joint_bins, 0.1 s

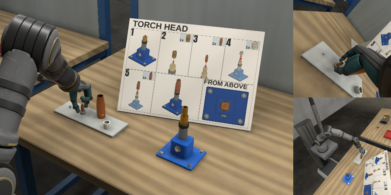R joints -5 37 31 98 -74 34 84, 538 225 34, 0 -1 -100, 100 1 0, 12, tips 13 22 105, 13 57 105, 5 37 62. Torso joints 531. Base. Camera -166 -500 660, 71 49 -51, 57 -82 2

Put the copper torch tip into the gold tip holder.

128 128 128 128 128 128 128 24 128 133 128 128 125 128 128 128 128 128 128 128 128
